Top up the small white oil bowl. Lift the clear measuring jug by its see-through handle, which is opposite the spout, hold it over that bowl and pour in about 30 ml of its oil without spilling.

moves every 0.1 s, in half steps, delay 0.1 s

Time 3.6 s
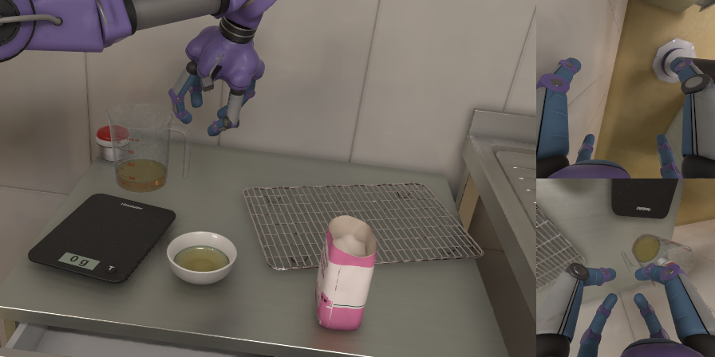C530 R482613504475593527451464579054t500463679i537500679m500536679r463500679 L272590546500600500582500443195t500610679i610500679m500390679r390500679

hold
R496514499
R492528497
R488542498
R485546499
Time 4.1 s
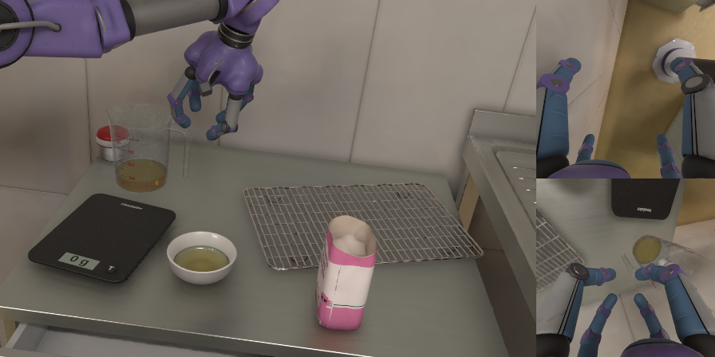C530 R481617504475593527451464579054t500463679i537500679m500536679r463500679 L272590546500600500582500443195t500610679i610500679m500390679r390500679

R483550501
R484548503
R486544504
R486542504
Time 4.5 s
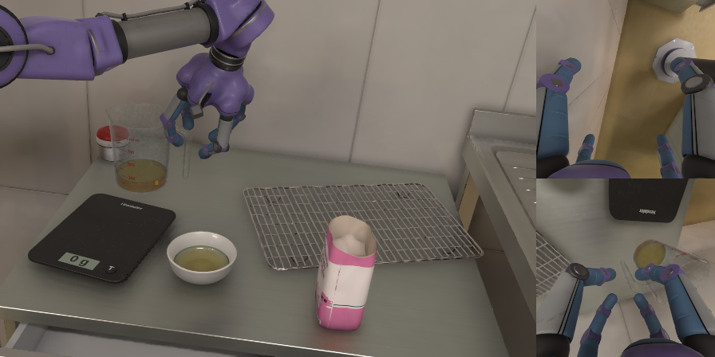C530 R477627504475593527451464579054t500463679i537500679m500536679r463500679 L272590546500600500582500443195t500610679i610500679m500390679r390500679

R488536504
R491530503t500505500i495500500m500495500r505500500
R493524502
R496516501t500505500i495500500r505500500
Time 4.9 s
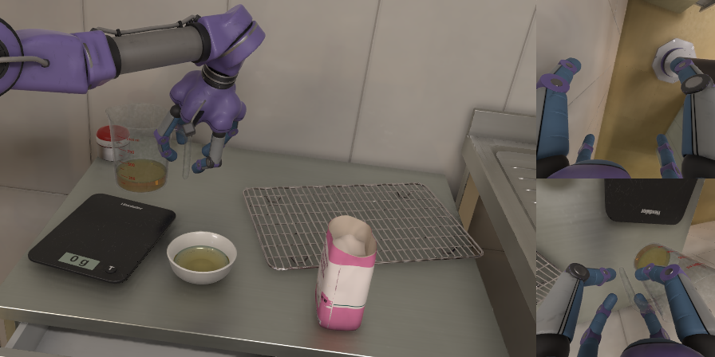C530 R475634505475593527451464579052t500464679i536500679m500536679r464500679 L272590546500600500582500443195t500610679i610500679m500390679r390500679

R497508501i498500500r502500500
R500502500t500506498i492500497m500492497r508500497
Rt500503500i497500500m500497500r503500500
Rt500505498i492500497m500493497r508500497
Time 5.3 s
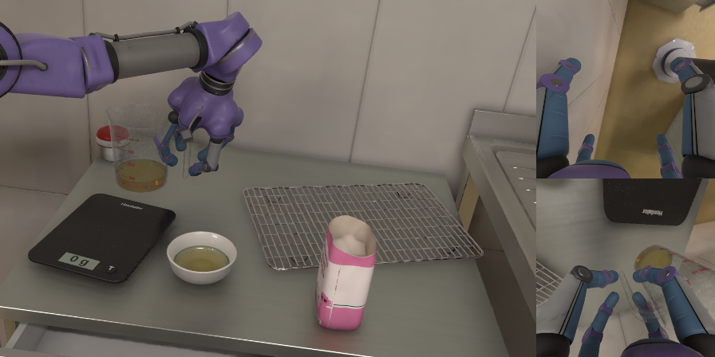C530 R474636505475593527451464579041t500470678i530500678m500530678r470500678 L272590546500600500582500443195t500610679i610500679m500390679r390500679

Rt500502501i499500502m500499502r501500502
Rt500503501i498500501m500498501r502500501
Rt500502501i499500502m500499502r501500502
Rt500504500i496500500m500496500r504500500
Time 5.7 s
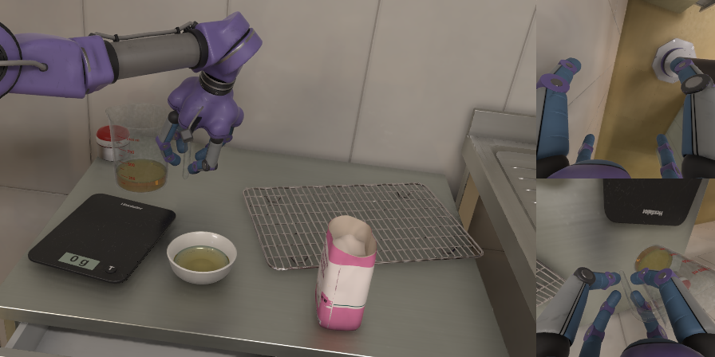C530 R475636505475593527451464579032t500474679i526500679m500526678r474500679 L272590546500600500582500443195t500610679i610500679m500390679r390500679

Rt500505500i495500500m500495500r505500500
Rt500505500i495500500m500495500r505500500
Rt500505500i495500500m500495500r505500500
Rt500505500i495500500m500495500r505500500
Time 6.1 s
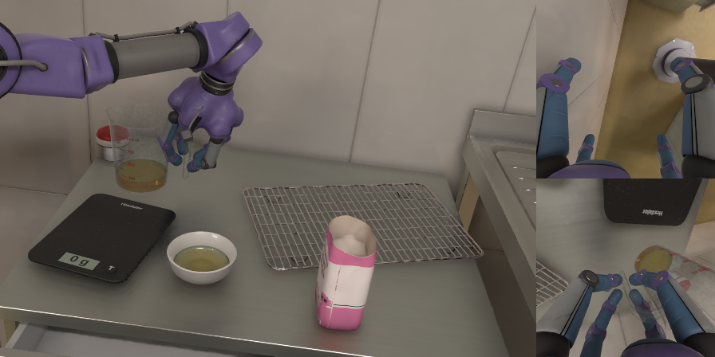C530 R475636505475593527451464579021t500480679i521500679m500521679r479500679 L272590546500600500582500443195t500610679i610500679m500390679r390500679

Rt500505500i494500500m500495500r506500500
Rt500503500i499500500m500495500r506500500
Rt500499499m500499499r506500499
Rt500504498i493500497m500494497r505500497
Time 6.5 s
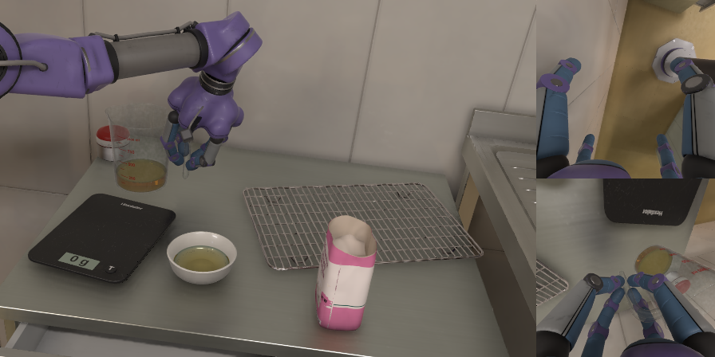C530 R475636505475593527451464579014t500484680i518500680m500518680r484500680 L272590546500600500582500443195t500610679i610500679m500390679r390500679

Rt500513493i479500489m500481489r516500490
Rt500521488i468500480m499470480r528500480
Rt500523485i464499474m500465475r533501475
hold
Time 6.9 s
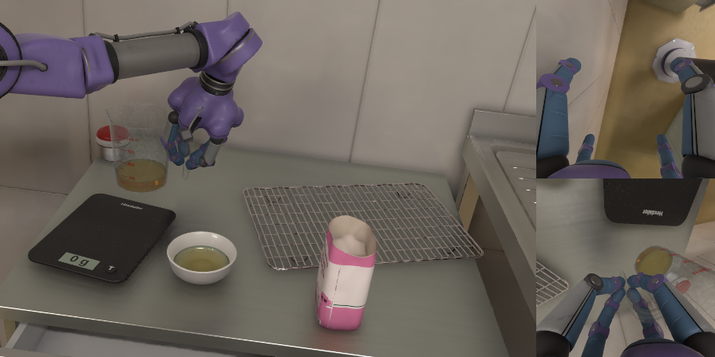C530 R475636505475593527451464579010t500486678i517501679m500516679r487499678 L272590546500600500582500443195t500610679i610500679m500390679r390500679

Rm499466476r531501477
hold
Rr531502477
hold
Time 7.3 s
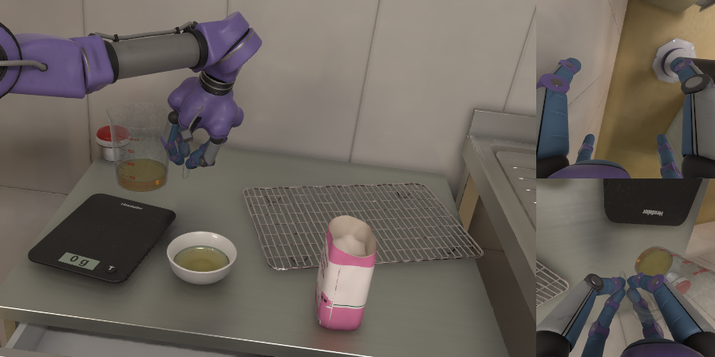C530 R475636505475593527451464579009t500487678i516501679m501516679r488499678 L272590546500600500582500443195t500610679i610500679m500390679r390500679

hold
hold
R500496500
R500492500501500504500
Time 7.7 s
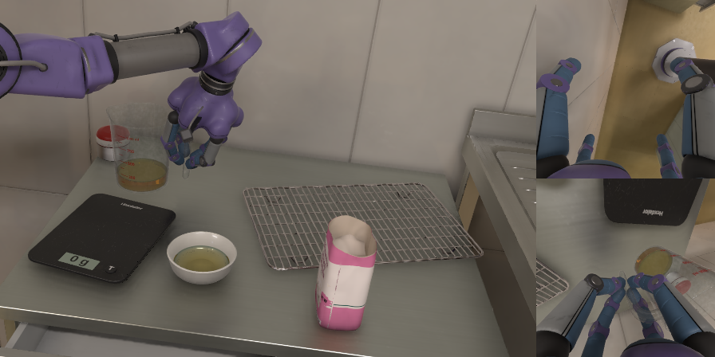C530 R475636505475593527451464580009t500487678i516501679m501516679r488499678 L272590546500600500582500443195t500610679i610500679m500390679r390500679

R500486500502500507500
R502476501502500507500i464497475r531503478
R501470498502500507500
R500462500
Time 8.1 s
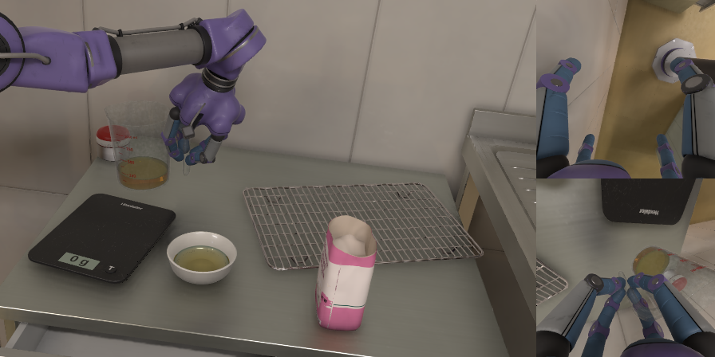C530 R474634505472592527452462579009t500487678i517501679m501516679r488499677 L272590546500600500582500443195t500610679i610500679m500390679r390500679

R501460498
R500466500501500503500i463497473m497465475r529503479
R500474500
R498484499
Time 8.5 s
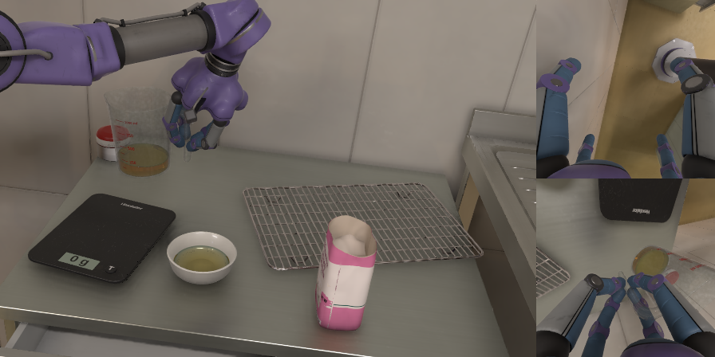C530 R475626505471592528453461579009t500487678i517501680m501516679r488499677 L272590546500600500582500443195t500610679i610500679m500390679r390500679

hold
hold
hold
R513492494501498498500r529504479
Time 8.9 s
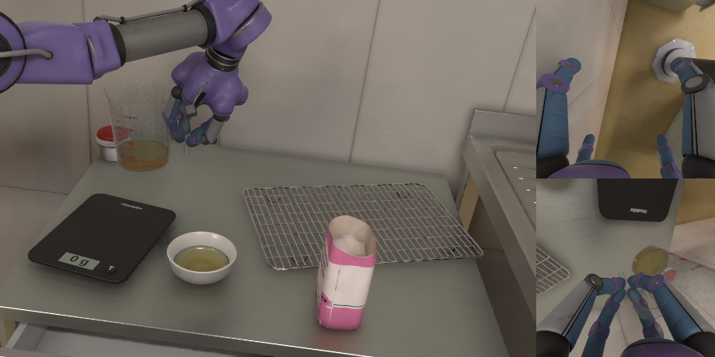C530 R475624505471591528453461579009t500487678i517501680m501516679r488499677 L272590546500600500582500443195t500610679i610500679m500390679r390500679

R530484485501496492500
R548472476503494486500
R559466469502492482500
R568462460500490475500
